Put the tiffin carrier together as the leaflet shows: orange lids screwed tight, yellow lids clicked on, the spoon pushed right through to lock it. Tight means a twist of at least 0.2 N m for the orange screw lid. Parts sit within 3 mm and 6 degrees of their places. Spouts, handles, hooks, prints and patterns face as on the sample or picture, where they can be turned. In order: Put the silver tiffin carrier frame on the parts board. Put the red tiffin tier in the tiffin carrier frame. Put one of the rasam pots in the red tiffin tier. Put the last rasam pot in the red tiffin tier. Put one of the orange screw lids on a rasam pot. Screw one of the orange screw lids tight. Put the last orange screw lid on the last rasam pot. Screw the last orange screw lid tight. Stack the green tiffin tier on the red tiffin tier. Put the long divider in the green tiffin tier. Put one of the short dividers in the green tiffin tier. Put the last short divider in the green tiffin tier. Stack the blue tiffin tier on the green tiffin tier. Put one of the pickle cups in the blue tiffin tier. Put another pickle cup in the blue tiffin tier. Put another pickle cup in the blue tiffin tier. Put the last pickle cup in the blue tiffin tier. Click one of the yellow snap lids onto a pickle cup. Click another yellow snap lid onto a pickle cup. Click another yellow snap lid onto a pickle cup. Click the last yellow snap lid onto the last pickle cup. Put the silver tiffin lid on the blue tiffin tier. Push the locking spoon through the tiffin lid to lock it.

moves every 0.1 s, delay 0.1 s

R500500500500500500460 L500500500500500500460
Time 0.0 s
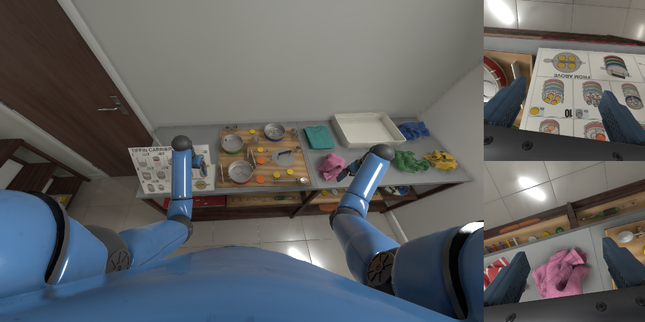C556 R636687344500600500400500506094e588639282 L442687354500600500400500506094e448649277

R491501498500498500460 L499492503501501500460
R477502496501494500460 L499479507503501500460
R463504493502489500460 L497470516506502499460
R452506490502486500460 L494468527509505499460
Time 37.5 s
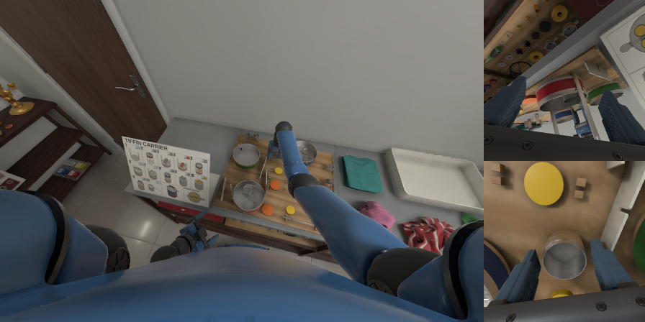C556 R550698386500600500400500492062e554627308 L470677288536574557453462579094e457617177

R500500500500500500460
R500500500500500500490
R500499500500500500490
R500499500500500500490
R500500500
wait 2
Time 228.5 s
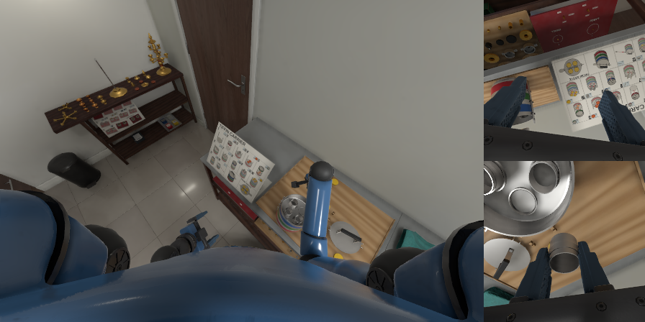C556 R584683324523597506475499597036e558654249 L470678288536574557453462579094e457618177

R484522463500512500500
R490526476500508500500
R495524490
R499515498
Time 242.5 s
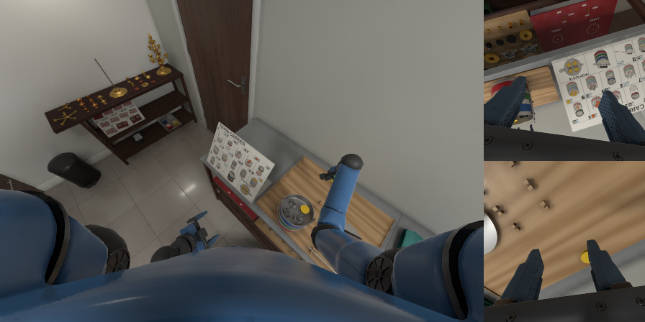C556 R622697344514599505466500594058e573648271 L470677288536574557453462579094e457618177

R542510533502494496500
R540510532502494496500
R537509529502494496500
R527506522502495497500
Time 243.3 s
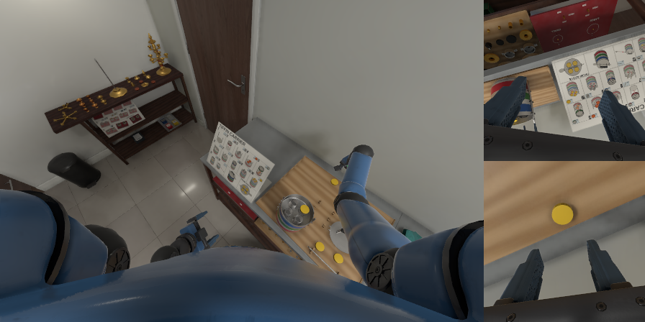C556 R647703364521597511454500589058e591631292 L470678288536574557453462579094e457618177

hold
hold
R500505500e499506499 L500505500e501505500
R500513500e499514499 L500512500e501513500
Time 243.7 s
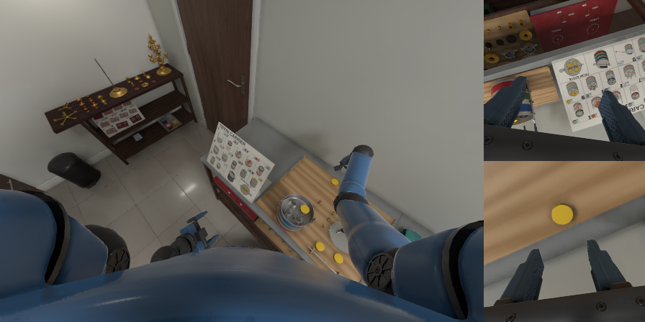C556 R647703364521597511454500589058e591631293 L470678288536574557453462579094e457617177

R500520500e499520500 L500519500e500519500
R500524500e500521500 L500524500e500522500
R500525500e500521501 L500526500e500522501
R500523500e500520500 L500524500e500521501
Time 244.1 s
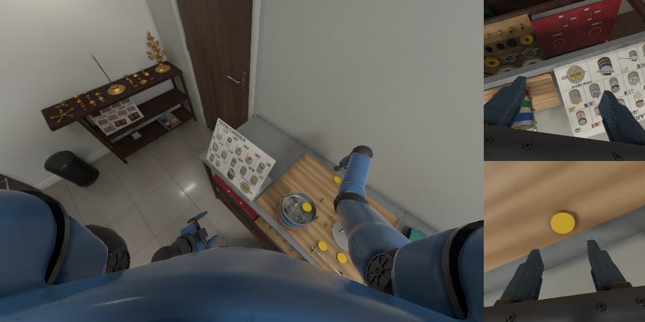C556 R647704364521597511454500589058e591631293 L470678288536574557453462579094e457618177

R500520500e500520500 L500520500e500520500
R500515500e499522499 L500514500e500519499
Re498516498 L500506500e501512499
hold
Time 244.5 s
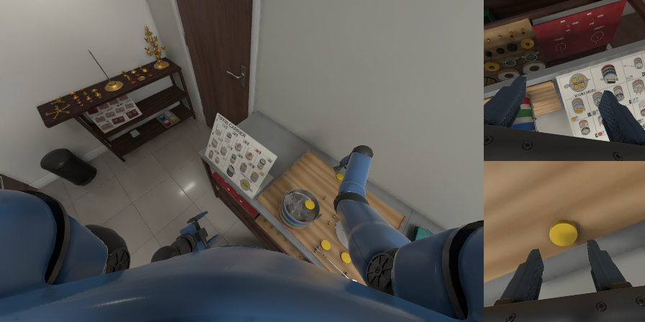C556 R647704364521597511454500589058e591631292 L470678288536574557453462579094e457618177

hold
hold
hold
R500510501
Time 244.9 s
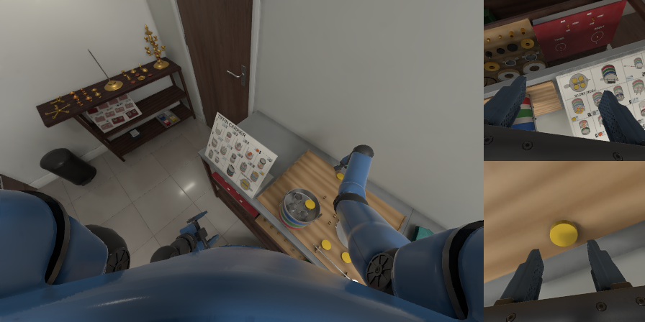C556 R647703364521597511454500589058e591632292 L470677288536574557453462579094e457617177

R500519501
R499520500500499499500
R500518500
R500515501
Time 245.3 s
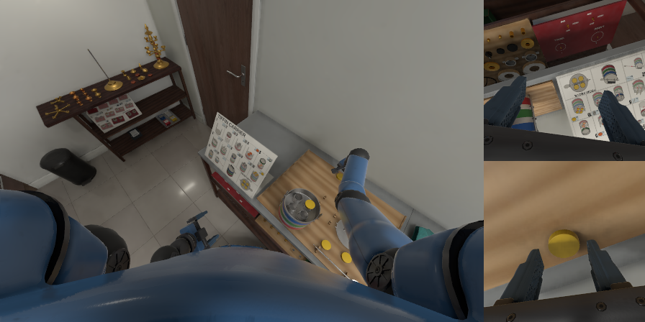C556 R647711364521597511453500588058e592630294 L470677288536574557453462579094e456617177

R500511500
hold
R500501500
R500500500500500500460
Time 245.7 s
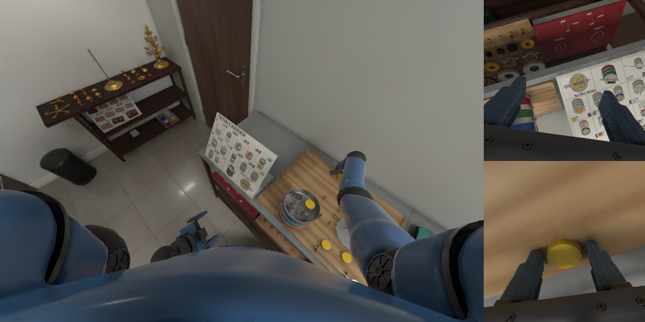C556 R647714364522597511453500588058e593627296 L470677288536574557453462579094e456617177

R500500500500500500460
R500500500500500500460
hold
hold
R500499500500500500460
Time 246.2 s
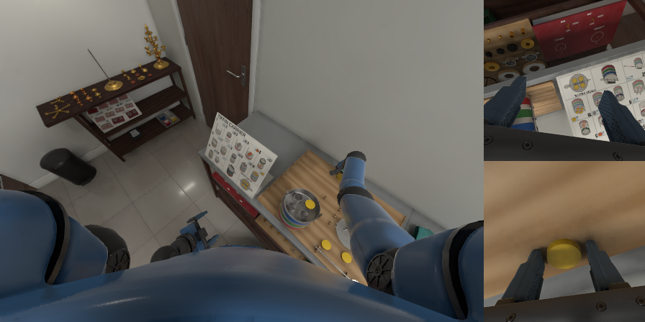C556 R647715364522597511453500588048e593627296 L470677288536574557453462579094e456617177

R500499500500500500490
R500500499500500500490
R500500499500500500490
R500500500
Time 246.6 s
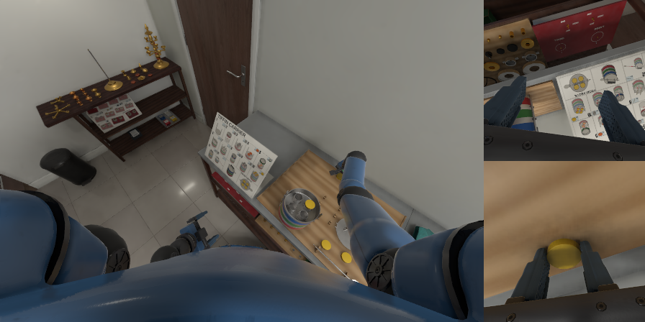C556 R647714364522597511453500588042e593627296 L470677288536574557453462579094e456617177

hold
hold
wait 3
R497487499500499500500
R492474496500496500500
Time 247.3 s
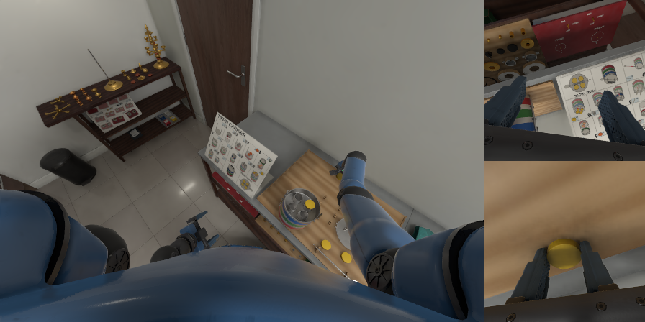C556 R647715364522597511453500588042e593627296 L470677288536574557453462579094e456617177

R480471491500490500500
R470473487500484500500
R466475484500482500500
R466476484500482500500
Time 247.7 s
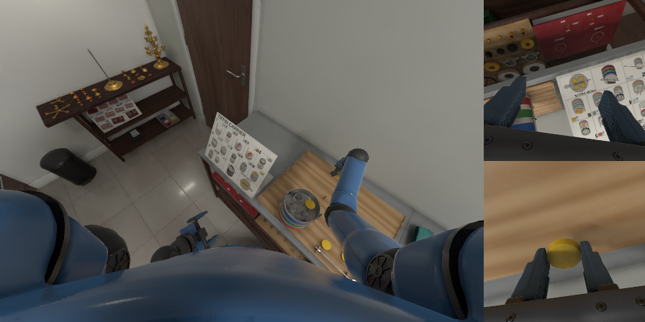C556 R637701360519597515438500578042e584639285 L470677288536574557453462579094e456618177

R466477485499481500500
R466477486499481501500 L500500500
R466477485499482501500
R465477484500481500500
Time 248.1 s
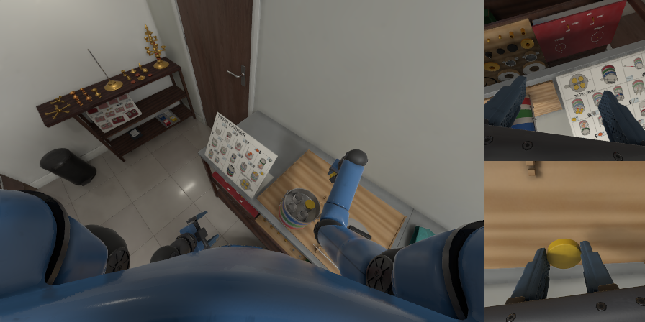C556 R622691353514597520419500558042e575646274 L470677288535574557453462579094e456617177

R464477483500481500500
R463477482500482501500
R462478481499482501500
R460480479499481500500
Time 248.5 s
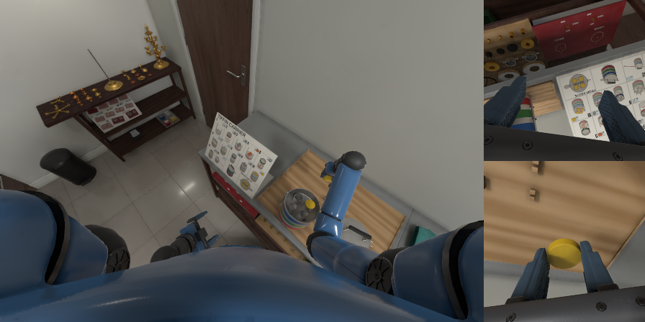C556 R606680345508597523406500533042e569650265 L470677288536574557453462579094e457617177

R458482477500482500500
R456484475500483501500
R455488472499485501500
R456494470499487500500
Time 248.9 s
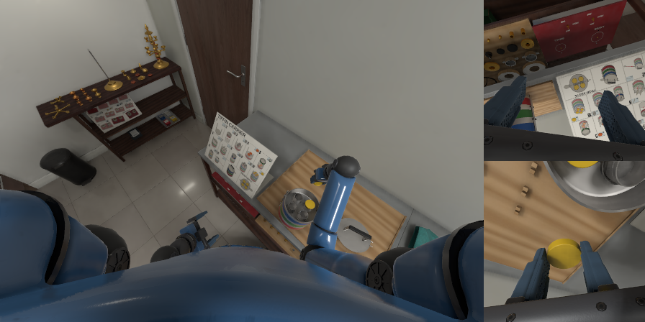C556 R588672335502597525400500507042e562653255 L470677288536574557453462579094e457617177

R457500469500489500500
R460504471500491501500
R471510479500494501500
R484515488500497501500
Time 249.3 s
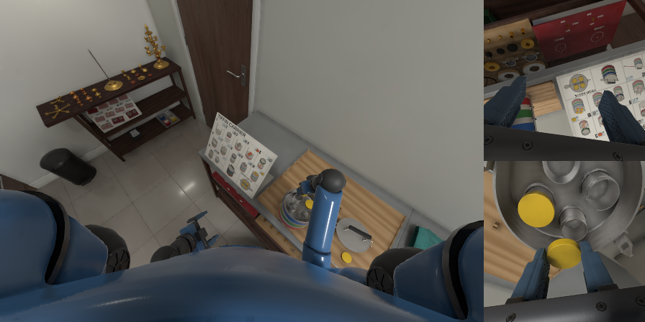C556 R570673322499597525400501492042e557654240 L470677288536574557453462579094e457617177

R493511495
hold
hold
hold
